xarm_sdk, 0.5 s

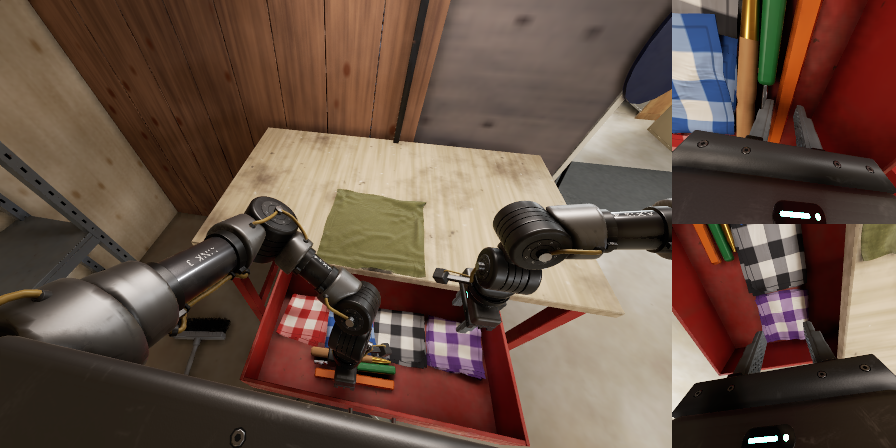R 387 -229 869, 0 0 -100, 100 4 0, 52. L 247 14 701, -17 0 -99, -99 -4 17, 29. Base. Camera 125 14 1458, 63 12 -77, 18 -98 0
right.set_servo_cartesian([387.5, -228.8, 869.3, 180.0, 0.2, 92.2])
right.set_gripper_position(404)
left.set_servo_cartesian([247.4, 13.8, 700.8, 170.3, 0.3, -87.8])
left.set_gripper_position(226)
base.move(0.0, 0.0, 0.0)

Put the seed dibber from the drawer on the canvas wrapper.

right.set_servo_cartesian([387.9, -229.1, 868.8, 180.0, 0.2, 92.2])
left.set_servo_cartesian([244.4, 14.2, 686.1, 169.9, 0.4, -87.8])
left.set_gripper_position(228)
base.move(0.1, 0.0, 0.0)
